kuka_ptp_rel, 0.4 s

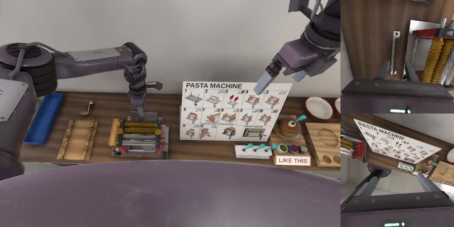R joints 156 58 -138 127 -83 31 127, 377 -278 437, 0 0 -100, 34 -94 0, 110. L joints 76 18 -111 64 -70 8 45, 484 131 91, -22 1 -98, -98 4 22, 42. Torso joints 932. Base. Head 0 63. Camera 120 -2 772, 45 0 -89, 0 -100 0

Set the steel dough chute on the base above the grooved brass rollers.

L: PTP_REL {A1 -0.54, A2 -0.23, A3 -0.16, A4 -0.52, A5 0.44, A6 -0.15, A7 -0.19}
